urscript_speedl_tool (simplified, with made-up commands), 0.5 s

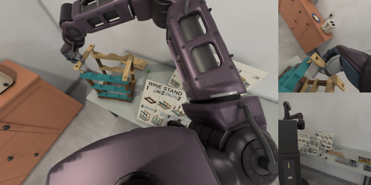R -280 321 327, 2 99 13, -99 0 16, 19, tips 14 23 104, 19 55 105, 5 55 105, -9 36 47, -18 35 43. Base. Camera 642, 0 89 45, 100 0 0

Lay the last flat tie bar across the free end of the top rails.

speedl(in_tool([0.004, -0.002, 0.030, 0.04, -0.04, -0.08]), a=5)
rq_move(241)
set_thumb([-0.002, 0.001, -0.001])
set_index([0.001, 0.002, 0.001])
set_middle([0.000, 0.000, 0.000])
set_ring([0.000, 0.000, 0.000])
set_little([0.000, 0.000, 0.000])
set_base([0.000, 0.000, 0.000])
